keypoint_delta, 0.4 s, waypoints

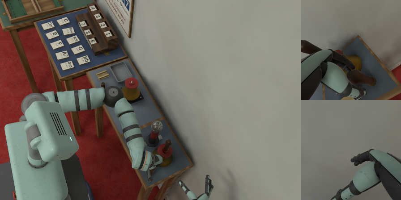R 284 1045 305, -15 31 94, 98 -6 17, 81, tips 13 -10 103, 18 89 104, 3 90 105. L 175 1323 441, -9 99 -6, -81 -11 -58, 44, tips 13 -6 105, 18 -62 106, 3 -63 106. Base. Camera 1416, 11 85 51, 99 -12 0

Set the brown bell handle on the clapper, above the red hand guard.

R500500500500500500500500500 L499506499528504520473497481t500483500i500509500m500511500
